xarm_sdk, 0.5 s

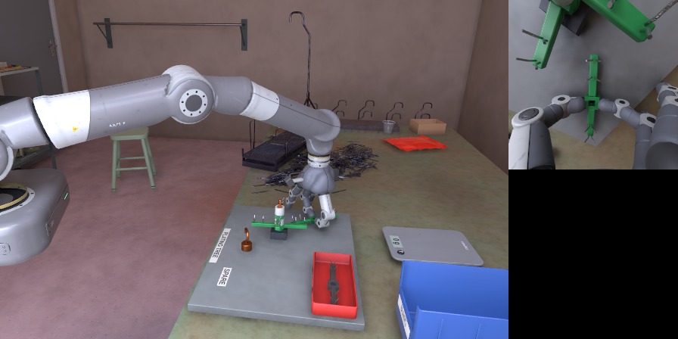R 792 199 26, 0 1 -100, -13 99 1, 19, tips 0 -24 157, 30 111 167, 0 18 159, -30 101 174. Base. Camera 383 -762 574, 22 91 -36, 97 -23 1
arm.set_servo_cartesian([792.3, 198.7, 26.3, 179.6, 0.0, -172.3])
arm.set_gripper_position(106)
arm.move_thumb(0.0, -24.2, 157.2)
arm.move_index(30.3, 111.4, 166.9)
arm.move_middle(0.0, 18.0, 159.3)
arm.move_ring(-30.3, 101.4, 173.7)
base.move(0.0, 0.0, 0.0)

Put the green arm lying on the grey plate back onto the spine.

arm.set_servo_cartesian([792.7, 198.1, 88.9, 179.9, 0.0, -172.0])
arm.set_gripper_position(24)
arm.move_thumb(0.0, -19.8, 155.3)
arm.move_index(30.3, 96.6, 175.6)
arm.move_middle(0.0, 11.8, 156.5)
arm.move_ring(-30.3, 99.1, 175.0)
